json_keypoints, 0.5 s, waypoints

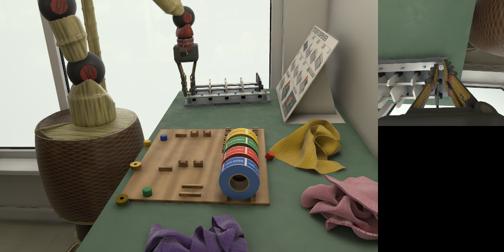R 334 226 64, 0 0 -100, -98 -18 0, 12. Camera 690 -1101 450, -25 90 -36, 97 24 -7
{"arm": {"points": [334.3, 226.0, 184.2, 350.3, 229.0, 64.2, 318.6, 223.0, 64.2]}}

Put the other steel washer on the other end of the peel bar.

{"arm": {"points": [334.3, 226.1, 178.6, 356.0, 230.0, 58.5, 312.3, 221.8, 58.6]}}
